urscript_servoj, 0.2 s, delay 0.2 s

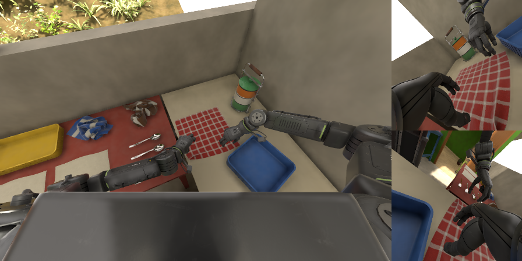R joints 59 55 -94 99 106 -47 -74, 396 -168 885, 0 0 -100, -21 98 0, 44, tips 13 11 105, 20 68 105, 5 68 106, -8 34 55, -18 33 50. L joints 16 38 -70 122 -18 -57 61, 379 27 894, 28 -13 -95, -86 41 -31, 48, tips 13 -9 104, 20 -70 105, 5 -69 105, -9 -33 55, -18 -33 50. Torso joints 839. Base. Head 0 60. Camera 120 -1 1492, 50 0 -87, 0 -100 0
servoj([1.0383, 0.9553, -1.6424, 1.7361, 1.8494, -0.8274, -1.2959]) # right
rq_move(116) # right
set_thumb([0.013, 0.011, 0.105]) # right
set_index([0.020, 0.068, 0.105]) # right
set_middle([0.005, 0.068, 0.106]) # right
set_ring([-0.008, 0.034, 0.055]) # right
set_little([-0.018, 0.033, 0.050]) # right
servoj([0.2856, 0.6598, -1.2248, 2.1354, -0.3166, -0.9966, 1.0667]) # left
rq_move(104) # left
set_thumb([0.013, -0.009, 0.104]) # left
set_index([0.020, -0.070, 0.105]) # left
set_middle([0.005, -0.069, 0.105]) # left
set_ring([-0.009, -0.033, 0.055]) # left
set_little([-0.018, -0.033, 0.050]) # left
set_torso([0.839])
set_base([0.000, 0.000, 0.0000])
set_head([0.0000, 1.0459])

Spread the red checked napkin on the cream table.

servoj([1.0200, 0.9502, -1.6317, 1.6896, 1.8056, -0.6967, -1.1063]) # right
rq_move(115) # right
set_thumb([0.012, 0.010, 0.105]) # right
set_middle([0.005, 0.068, 0.105]) # right
set_little([-0.018, 0.033, 0.049]) # right
servoj([0.2760, 0.6089, -1.1816, 2.0889, -0.2900, -1.0810, 1.1061]) # left
rq_move(119) # left
set_thumb([0.013, -0.011, 0.104]) # left
set_index([0.020, -0.068, 0.105]) # left
set_middle([0.005, -0.068, 0.105]) # left
set_ring([-0.008, -0.033, 0.055]) # left
set_little([-0.018, -0.033, 0.049]) # left
set_base([0.000, 0.000, 0.0005])
set_head([0.0022, 1.0456])
